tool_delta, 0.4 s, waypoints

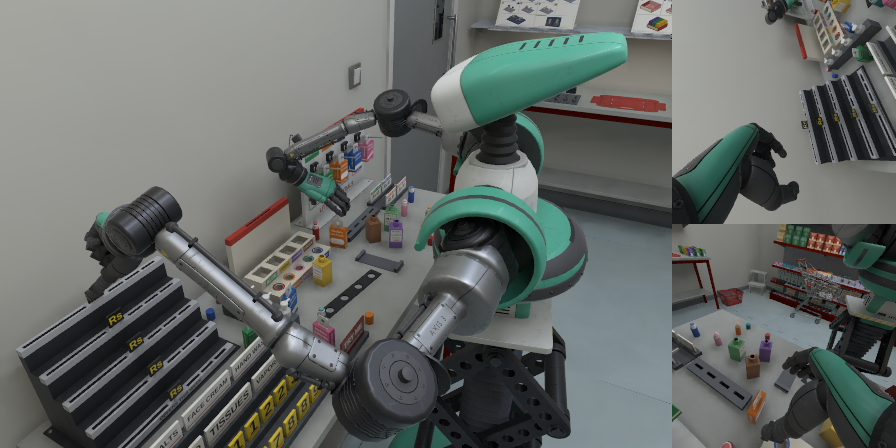R -40 681 1275, 16 90 41, 95 -2 -32, 84, tips 15 -3 125, 21 96 126, 3 96 125, -12 97 122, -28 97 106. L -353 425 582, -69 72 -4, 6 -1 -100, 24, tips 15 -20 124, 15 -74 126, 6 -43 74, -10 -40 66, -22 -39 59. Base. Camera 1675, -2 51 86, 100 3 0

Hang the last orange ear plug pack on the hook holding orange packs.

R490503549496498507499t500500500i500500500r500500500l500500500 L500499500500500500501t500500500i500500499m500499500r500500499l500500500 B500500500
